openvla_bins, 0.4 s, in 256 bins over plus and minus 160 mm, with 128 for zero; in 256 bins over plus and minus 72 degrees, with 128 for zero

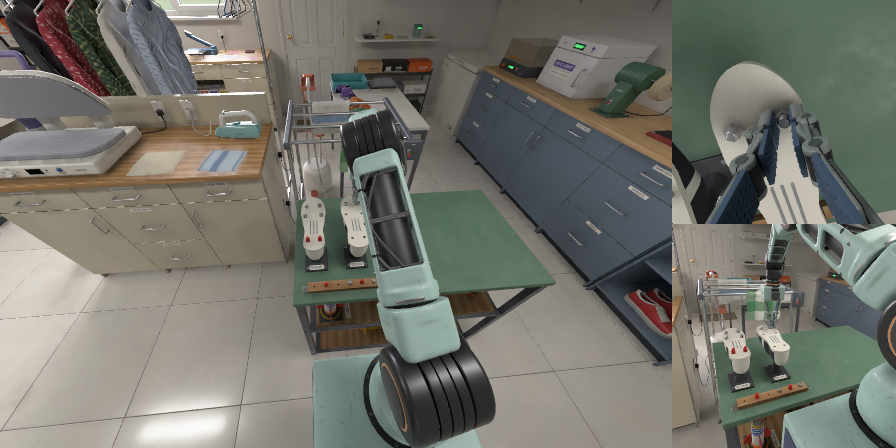R 92 -98 907, -1 67 74, 100 -4 5, 13. Base. Camera 781, 0 -67 -74

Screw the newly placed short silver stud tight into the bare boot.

128 128 128 128 129 129 44 128 128 128
